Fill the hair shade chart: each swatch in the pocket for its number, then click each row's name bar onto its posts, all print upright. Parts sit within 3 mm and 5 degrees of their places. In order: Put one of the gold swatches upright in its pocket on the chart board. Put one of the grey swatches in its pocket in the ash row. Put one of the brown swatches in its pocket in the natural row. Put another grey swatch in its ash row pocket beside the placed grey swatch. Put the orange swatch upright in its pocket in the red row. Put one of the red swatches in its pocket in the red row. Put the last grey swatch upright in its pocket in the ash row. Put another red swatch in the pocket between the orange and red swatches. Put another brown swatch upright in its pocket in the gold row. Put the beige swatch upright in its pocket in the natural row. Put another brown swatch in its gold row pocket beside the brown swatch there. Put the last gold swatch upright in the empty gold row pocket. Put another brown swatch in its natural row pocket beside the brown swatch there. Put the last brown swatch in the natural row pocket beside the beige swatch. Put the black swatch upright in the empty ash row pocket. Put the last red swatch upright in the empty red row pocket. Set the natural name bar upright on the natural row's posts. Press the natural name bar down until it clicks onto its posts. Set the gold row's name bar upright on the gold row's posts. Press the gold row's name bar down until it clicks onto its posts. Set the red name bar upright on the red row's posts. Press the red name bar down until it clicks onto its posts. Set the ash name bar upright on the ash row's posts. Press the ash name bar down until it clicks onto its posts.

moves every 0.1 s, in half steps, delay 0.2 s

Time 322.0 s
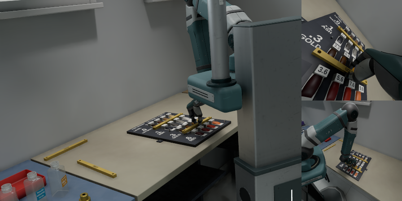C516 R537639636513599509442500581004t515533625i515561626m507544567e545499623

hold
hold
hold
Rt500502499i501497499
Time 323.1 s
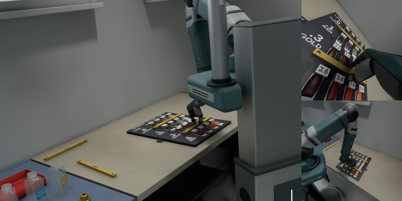C516 R537639636513599509441500581011t514529625i515566626m507544568e545500624

R500496500
R500490500m499500502
R500484500m499500502
R498484502m500500502
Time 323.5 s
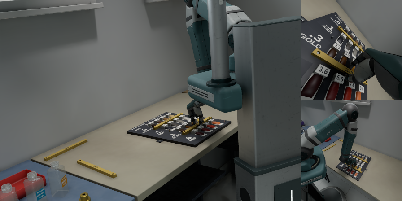C516 R537639636513599509441500581012t515528625i515566626m507544570e545499623

R497488503m500500502
Rm500500502
Rm500500502
Rt500506500i500493500
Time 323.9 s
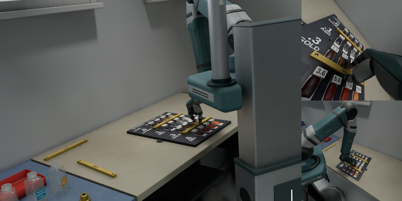C516 R537636637513599509441500581012t515527625i515566626m506543573e545496622

hold
Rt500506500i501493500
Rt500506500i501493500
Rt500505500i501493500
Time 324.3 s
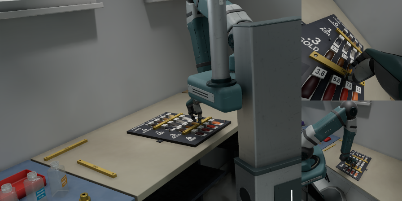C516 R537636637513599509441500581004t515533625i516560626m506543574e545496622

Rt500505499i501493499
Rt500506500
Ri500497499
Rt500505500
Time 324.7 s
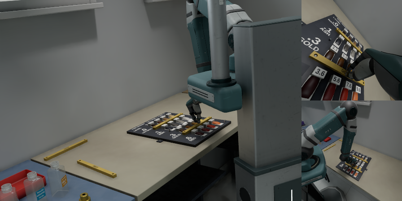C516 R537636637513599509441500581000t516538624i517552626m506543574e545496622

R500502500t500504499i501496499
R500504500t500504498i501494498m500500497
R500508500t500504498
R500512500m500500497
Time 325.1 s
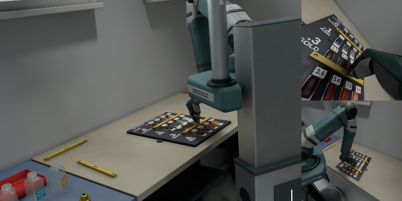C516 R537636637513599509441500581000t515541625i517552626m506543574e545496622

R500514500m500500497
R500518502t501509497i502490497
R500520502t502513496i503485495m500500497
R500524502t502512495m500500497
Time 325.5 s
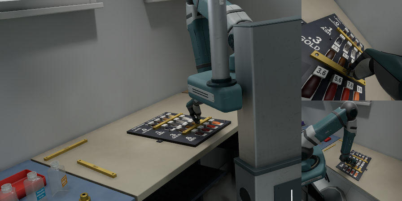C516 R537637636513599510441500581000t514541624i517552626m506543570e545498623

R499526504t502511496i501487495m500500497
R499526504500500500500t501506498i498493497m500500497
Rm500501499
Rm500500501
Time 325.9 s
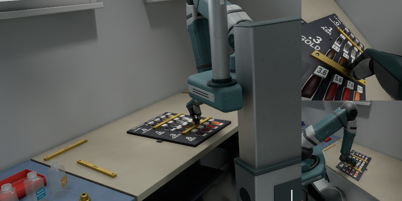C516 R537637636512599509441500581000t514542624i519551626m506544566e545498623

R501524504m500500502
R501516504
R501506504
R499496504m500500501
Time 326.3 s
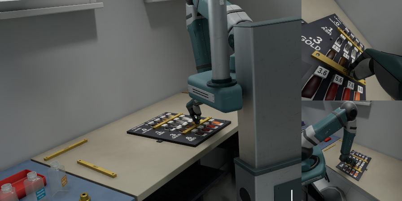C516 R537637636513599509441500581000t513541624i517552626m506544567e545498623

R498484502t501506499
R486476489502492500500t501501499i500498499m500500502
R471478475504484499500t501492500i499508500m500500504
R447484462505474497500t501487500i498515500m500500506
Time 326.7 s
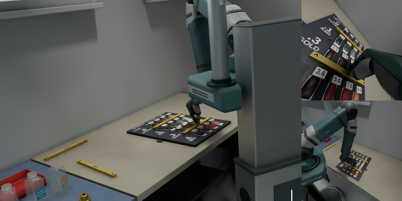C516 R536634636512599510440500580000t514541624i517551625m506544568e544494620

R427488451505464495500t501487500i499514500
R413490440507456495500
R404492434507452495500
R396496432507452495500
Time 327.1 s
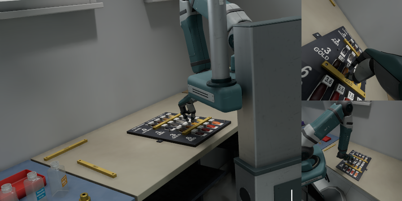C516 R524632628512598516424499565010t515529624i515564625m506544574e533492612

R394498434507452497500
R394500432509454498500
R396500431508456500500
R399502429506458499500
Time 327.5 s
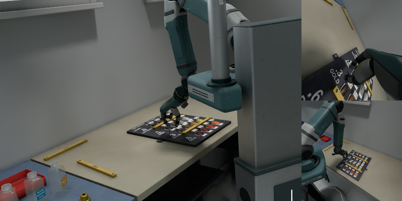C516 R502630615508596526406499533013t515526624i516566625m506544574e519491597

R397502429506460499500
R399504427506462499500
R402504424506464501500
R404506422506466501500
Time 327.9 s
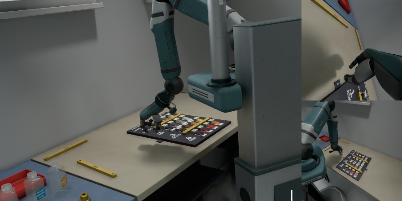C516 R477631599499594534400499499013t515526624i516566625m506544574e510492583

R405506420506468501500
R408506417506470501500
R412508414506470501500
R415510412505472503500
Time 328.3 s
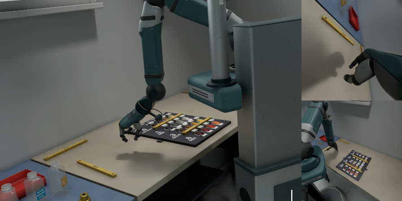C516 R458632585491592537403499477013t515526624i516566625m506544574e504495570

R419510411503474503500
R430512417503478503500
R442512428503480503500
R461514444502486500500
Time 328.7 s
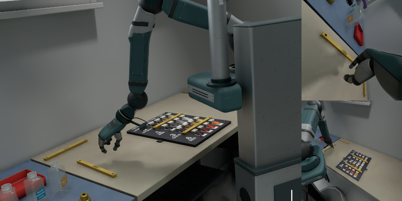C516 R438635564481591538410500456013t515526624i516566625m506544574e499501559

R474514462502490500500
R486510479
R496506491
hold
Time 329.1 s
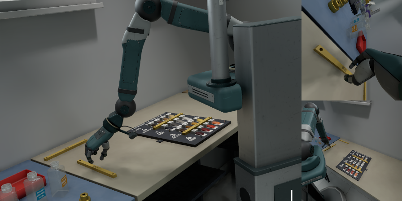C516 R431637556478590538414500449013t515526624i516566625m506544574e497506554

hold
hold
hold
R500514498
R500526498498502500500
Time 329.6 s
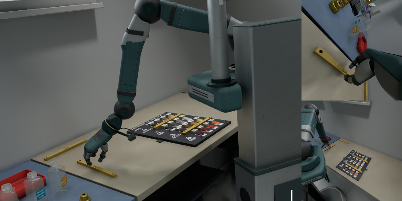C516 R431638556478590538414500449013t515526624i516566625m506544574e497506554

R500526498
R500520500
hold
R502502500
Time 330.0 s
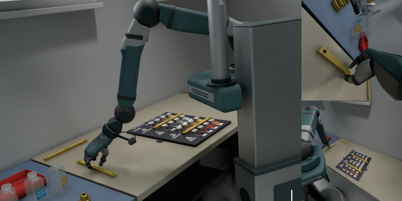C516 R431643555478590537414500450013t515526624i516566625m506544574e495511554

hold
Rt500504500i500496500
hold
Ri500496500
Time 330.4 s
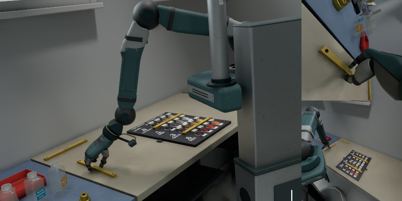C516 R431643555478590537414500450011t515528624i516565625m506544574e495511554

Rt500503500i500495500
Rt500503500
Ri501495500
Rt500501500i500497499
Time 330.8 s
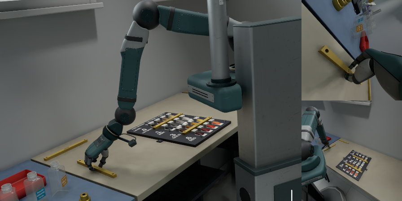C516 R431643555478590537414500450006t515531624i515561626m506544574e495511554

Rt500504499i501494498m500500498
Rt501506499m500500497
Rt500507498i501494498m500500497
Rm500500497
Rm500500497
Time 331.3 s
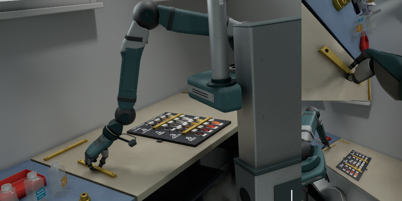C516 R431643555478590537414500450005t515531624i516559625m507544572e495511554

Rm500500497
R500496500t501506499m500500497
R500488500
R500480500m500500497
R500474500
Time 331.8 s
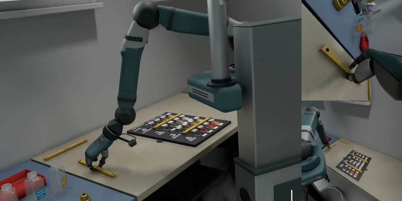C516 R431643555478590537414500450005t515532624i516559625m507544568e495510554

R503466505498502500500
R508460512496506499500
R518454530489518494500
R531450554480534488500
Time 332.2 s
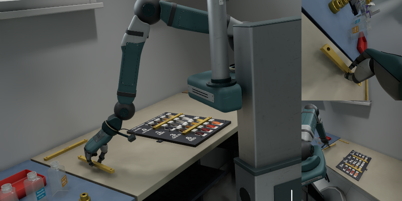C516 R432635556479591536413499451005t516532624i516559625m507544565e498503554

R545452575473550484500
R558458590467562483500
R567464598465570482500
R573470598463574480500
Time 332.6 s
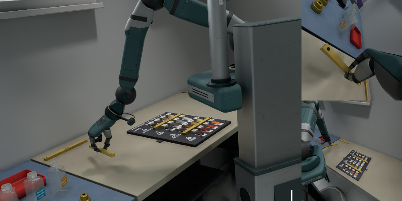C516 R440626568497597524402502478005t516532624i516559625m507544565e505491563

R576476594465576482500
R579482591467578485500
R580486585468578485500
R581488579470578485500
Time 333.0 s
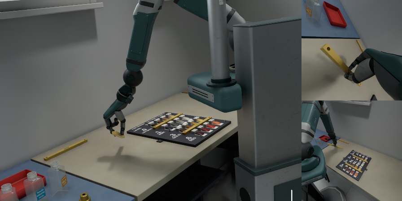C516 R459620588515598489409518538005t516532624i516559625m507544565e514483575

R585492572472578486500
R586492568474578486500
R587494562474580486500
R586496557476580487500
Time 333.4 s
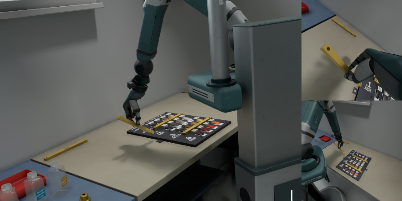C516 R474618600511592463442536573005t516532624i516559625m507544565e523479584

R587498552477580485500
R588498546479582485500
R588500539481582486500
R587500533481580484500
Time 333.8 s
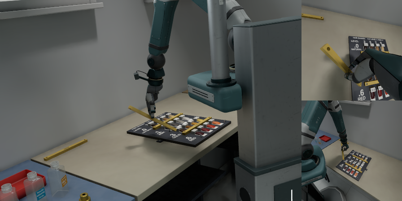C516 R492616611491584446496554584005t516532624i516559625m507544565e531477592

R584500528481580482500
R581502524482580480500
R580504517484580480500
R577504513486582479500
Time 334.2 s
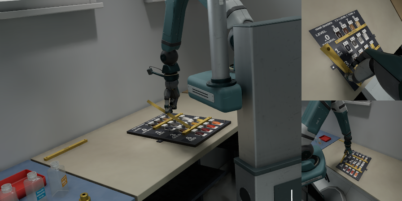C516 R512616618465579449556561556005t516532624i516559625m507544565e539476599

R574504510485580474500
R570506507486580472500
R567510504486578470500t499506498m500500499
R563512501486576468500
